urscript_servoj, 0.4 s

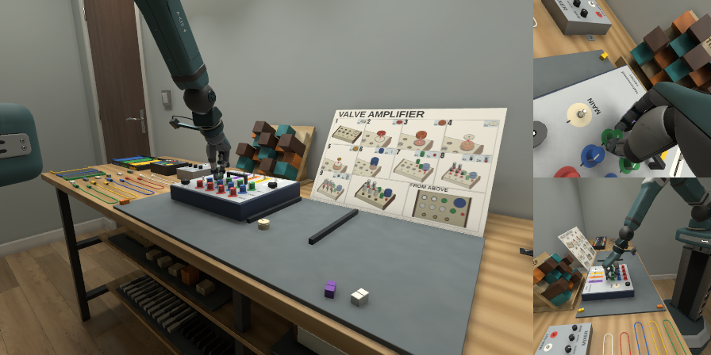R joints 9 49 99 2 0, 649 -75 82, -10 1 -99, 98 -15 -11, 4, tips 15 34 124, 15 61 125, 7 45 63. Torso joints 700. Base. Camera -104 -406 266, 94 23 -23, 24 -97 -1
servoj([0.1517, 0.8485, 1.7233, 0.0291, -0.0013])
rq_move(243)
set_thumb([0.015, 0.034, 0.124])
set_index([0.015, 0.061, 0.125])
set_middle([0.007, 0.045, 0.063])
set_torso([0.700])
set_base([0.000, 0.000, 0.0000])

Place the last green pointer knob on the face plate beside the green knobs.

servoj([0.1526, 0.8489, 1.7240, 0.0275, -0.0020])
rq_move(249)
set_thumb([0.015, 0.033, 0.124])
set_index([0.015, 0.060, 0.125])
set_base([0.000, 0.000, 0.0002])
